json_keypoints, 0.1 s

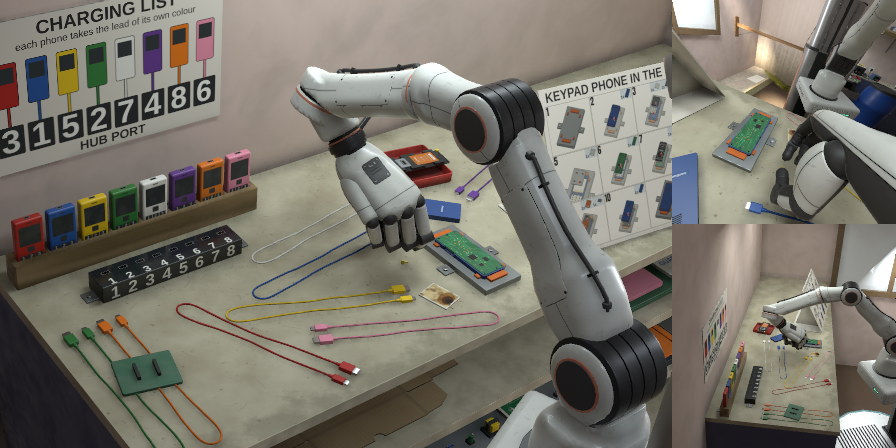R 502 -282 37, -13 -27 -96, -93 37 2, 5, tips 24 47 155, 25 86 156, 9 62 105, -14 57 93, -30 56 84. Camera -144 1156 1139, 39 -72 -57, -85 -52 8
{"arm": {"points": [517.2, -250.6, 151.8, 513.7, -287.1, 36.9, 490.3, -277.7, 37.4], "thumb": [24.5, 47.5, 154.8], "index": [25.3, 85.8, 156.4], "middle": [9.3, 62.1, 105.2], "ring": [-13.7, 56.9, 93.2], "little": [-30.0, 55.7, 84.4]}}

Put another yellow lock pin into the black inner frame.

{"arm": {"points": [525.1, -240.0, 142.1, 512.3, -280.8, 29.3, 490.1, -267.9, 30.1], "thumb": [24.5, 46.9, 154.1], "index": [25.3, 85.6, 156.4], "middle": [9.3, 61.7, 104.6], "little": [-30.5, 55.5, 84.7]}}
